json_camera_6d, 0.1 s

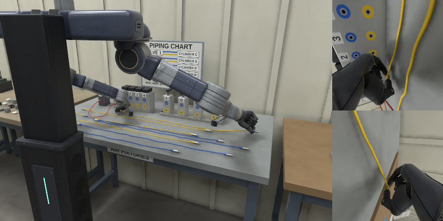R 431 104 1168, 70 71 -8, 40 -30 87, 2, tips 17 34 106, 19 58 107, 6 44 64, -10 43 56, -22 42 51. L -296 2 1521, -63 46 63, -58 27 -77, 2, tips 18 -34 105, 19 -59 106, 6 -43 69, -10 -40 61, -21 -40 55. Base. Camera 1366, 0 -94 -33
{"right": {"position": [0.431, 0.104, 1.168], "rotation": [-0.594, 0.634, 0.495, 0.405, -0.296, 0.865], "gripper": 0.002, "thumb": [0.017, 0.034, 0.106], "index": [0.019, 0.058, 0.107], "middle": [0.006, 0.044, 0.064], "ring": [-0.010, 0.043, 0.056], "little": [-0.022, 0.042, 0.051]}, "left": {"position": [-0.296, 0.002, 1.521], "rotation": [0.526, 0.845, -0.098, -0.575, 0.268, -0.773], "gripper": 0.002, "thumb": [0.018, -0.034, 0.105], "index": [0.019, -0.059, 0.106], "middle": [0.006, -0.043, 0.069], "ring": [-0.010, -0.040, 0.061], "little": [-0.021, -0.040, 0.055]}, "base": [0.000, 0.000, 0.000]}

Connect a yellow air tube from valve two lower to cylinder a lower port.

{"right": {"position": [0.431, 0.103, 1.168], "rotation": [-0.594, 0.634, 0.495, 0.405, -0.296, 0.865], "gripper": 0.000, "thumb": [0.018, 0.038, 0.105], "index": [0.019, 0.053, 0.105], "middle": [0.006, 0.044, 0.064], "ring": [-0.011, 0.043, 0.056], "little": [-0.022, 0.041, 0.051]}, "left": {"position": [-0.293, -0.013, 1.513], "rotation": [0.525, 0.845, -0.098, -0.574, 0.267, -0.774], "gripper": 0.000, "thumb": [0.018, -0.036, 0.104], "index": [0.019, -0.056, 0.106], "middle": [0.006, -0.043, 0.066], "ring": [-0.010, -0.040, 0.059], "little": [-0.021, -0.040, 0.054]}, "base": [0.000, 0.000, 0.000]}
